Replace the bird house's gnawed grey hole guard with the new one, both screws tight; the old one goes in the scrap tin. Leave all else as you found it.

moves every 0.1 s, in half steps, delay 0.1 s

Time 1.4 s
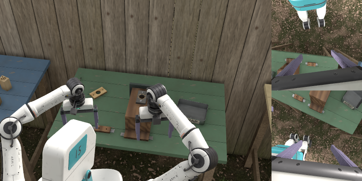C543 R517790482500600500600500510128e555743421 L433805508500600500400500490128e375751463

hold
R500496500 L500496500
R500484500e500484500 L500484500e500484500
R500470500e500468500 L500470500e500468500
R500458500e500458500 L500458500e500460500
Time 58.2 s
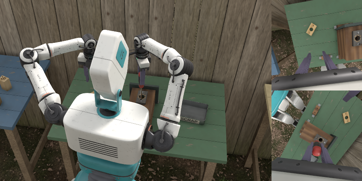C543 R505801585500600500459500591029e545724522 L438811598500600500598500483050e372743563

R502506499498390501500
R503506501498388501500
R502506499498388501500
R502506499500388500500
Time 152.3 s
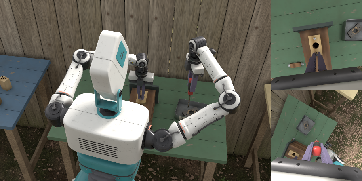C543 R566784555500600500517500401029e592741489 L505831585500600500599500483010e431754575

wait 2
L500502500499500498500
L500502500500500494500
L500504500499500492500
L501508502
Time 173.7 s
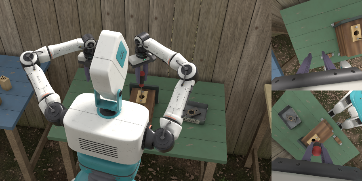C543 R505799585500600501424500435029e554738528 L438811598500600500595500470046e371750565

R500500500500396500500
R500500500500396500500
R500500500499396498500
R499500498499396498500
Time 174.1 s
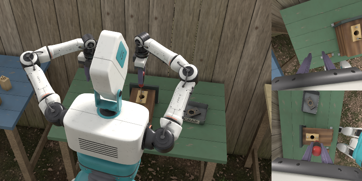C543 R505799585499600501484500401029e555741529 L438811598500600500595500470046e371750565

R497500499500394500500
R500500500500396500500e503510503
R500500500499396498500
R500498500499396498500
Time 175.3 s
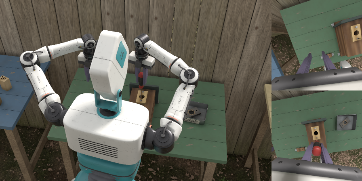C543 R505801585500600500578500437029e556746531 L438811598500600500595500470046e371750565

R500508500501606502500
R500508500501606502500
R501508502499606503500
R501508502499608503500
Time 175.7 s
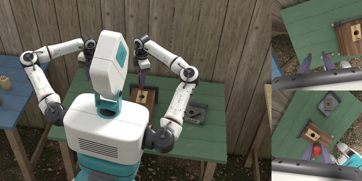C543 R505801584500600500519501402029e556744530 L438811598500600500595500470046e371750565

R498508501500608500500
R498508501500606500500e496480493
R500508500500606500500e497478490
R500508500501606502500e498482492
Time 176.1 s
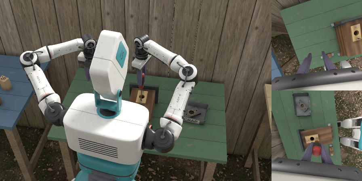C543 R505801584500600500435500424029e555739529 L438811598500600500595500470046e371749565

R500508500500606500500
R499508503500608500500
R501508502500608500500
R501508502501606502500
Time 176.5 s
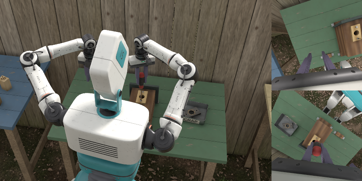C543 R505801585500600500400500494029e553736527 L438811598500600500595500470046e371750565

R500508500501606502500
R500508500500606500500e488476489
R501508502500606500500
R501508502500608500500
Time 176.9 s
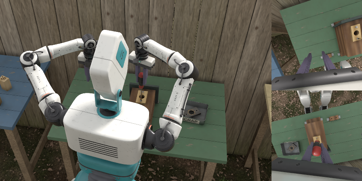C543 R505801584500600500420500559029e552732526 L438811598500600500595500470046e371750565

R500508500500608500500
R500508500500606500500
R500508500500606500500
R500506500500600500500
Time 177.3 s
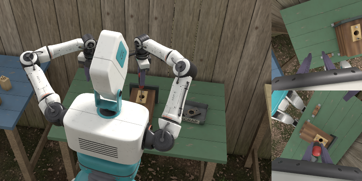C543 R505801584500600500497500600029e548727523 L438811598500600500595500470046e371750565

R501506502500562500500
R501506502500522500500
hold
hold
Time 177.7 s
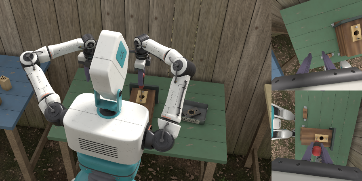C543 R505801585500600500524500597029e547725523 L438811598500600500595500470046e371750565

R500494500
R500484500500494500500
R500484500500458500500e500500500
R500492500500418500500e508510506
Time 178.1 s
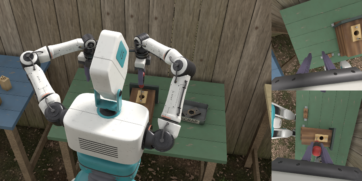C543 R505799585500600500510500600029e547725522 L438811598500600500595500470046e371750565

R500498500499400498500
R501500502500396500500
R500500500500396500500
R500500500500396500500
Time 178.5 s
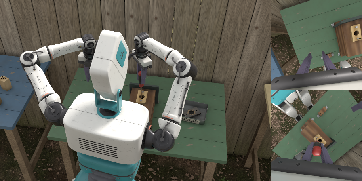C543 R505799585500600500445500583029e549729524 L438811598500600500595500470046e371750565

R500500500500396500500
R500500500500396500500
R500500500502396499500
R500500500500396500500e508516506
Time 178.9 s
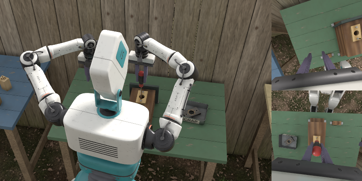C543 R505799585500600501400500509029e553735527 L438811598500600500595500470046e371750565

R500500500500396500500
R500500500500396500500
R500500500499396498500
R500500500500396500500
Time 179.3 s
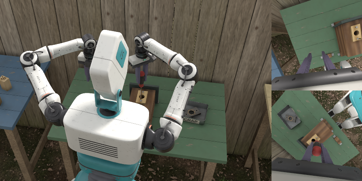C543 R505799585500600500424500435029e555739528 L438811598500600500595500470046e371750565

R500500500500394500500e504512505
R500500500500394500500
R498500501500396500500
R500500500499396498500
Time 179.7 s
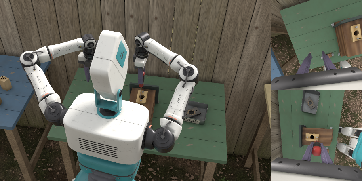C543 R505799585499600500485500401029e555741529 L438811598500600500595500470046e371750565

R500498500499396498500
R499500498500396500500
R500500500500396500500
R500500500500396500500
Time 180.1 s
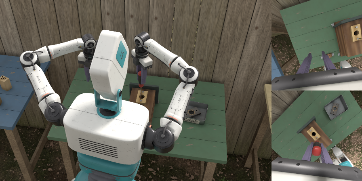C543 R505799585499600500560500420029e556745531 L438811598500600500595500470046e371750565

R500500500500396500500e501506502
R500502500499402498500
R500512500499440498500
R500524500500486500500
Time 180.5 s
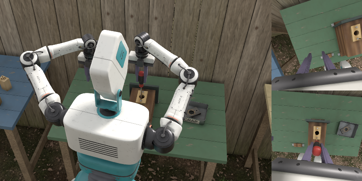C543 R505800585500600499598500483029e556748532 L438811598500600500595500470046e371750565

R500518500502540499500
R500508500500584500500
R500508500501604502500
R500508500501606502500
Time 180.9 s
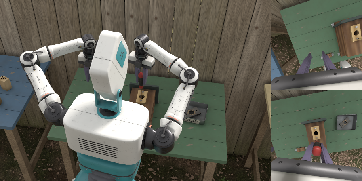C543 R505801585500600500584500445029e556748532 L438811598500600500595500470046e371750565

R501508502501606502500
R501508502499606503500e500486494
R501508502501608502500e498482494
R498508501500608500500e498486494
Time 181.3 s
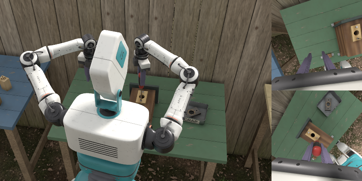C543 R505801585500600500509500400029e556744530 L438811598500600500595500470046e371750565

R500508500500606500500e498486494
R500508500501606502500e500486494
R500508500501606502500e498486494
R501508502500606500500e496486493
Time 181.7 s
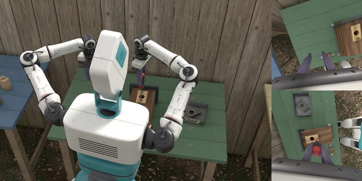C543 R505801584500600500443500418029e556741529 L438811598500600500595500470046e371750565

R499508503500608500500e494484494
R501508502500608500500e496484493
R500508500501606502500e496482493
R500508500501606502500
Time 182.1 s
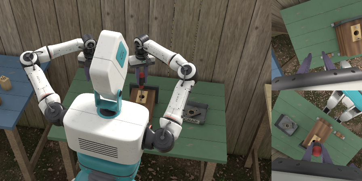C543 R505801584500600500400500494029e554736527 L438811598500600500595500470046e371750565

R501508502500606500500
R499508503500606500500
R501508502500608500500
R500508500500608500500
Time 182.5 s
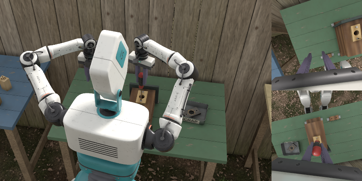C543 R505801585500600500420500559029e552734526 L438811598500600500595500470046e371750565

R500508500500606500500
R500508500500606500500e484476488
R500508500500606500500e481474487
R500508500500600500500
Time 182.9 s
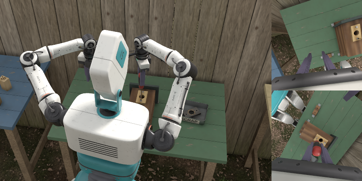C543 R505802584500600500497500600029e549727524 L438811598500600500595500470046e371750565

R500506500500562500500
R501506502500522500500
hold
R501506502500502500500
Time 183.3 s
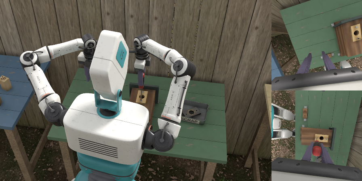C543 R505802585500600500524500597029e547726523 L438811598500600500595500470046e371750565

R500504500
R500494500
R500484500500494500500
R500484500500456500500
R500492500500418500500
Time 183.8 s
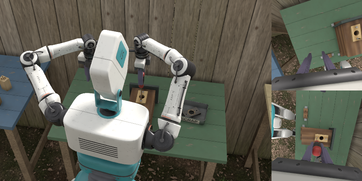C543 R505799585500600500517500599029e547726523 L438811598500600500595500470046e371750565

R503498501500400500500
R501500502500396500500
R500500500500396500500
R500500500500396500500
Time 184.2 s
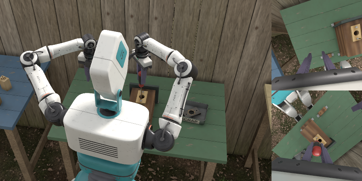C543 R505799585500600500437500577029e551731525 L438811598500600500595500470046e371750565

R500500500500396500500
R500500500502396499500e506512506
R500500500502396499500
R500500500500396500500
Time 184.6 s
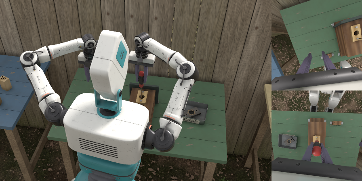C543 R505799585500600501402499518029e553734526 L438811598500600500595500470046e371750565

R500500500499396498500
R500500500499396498500
R500500500500396500500
R500500500500396500500
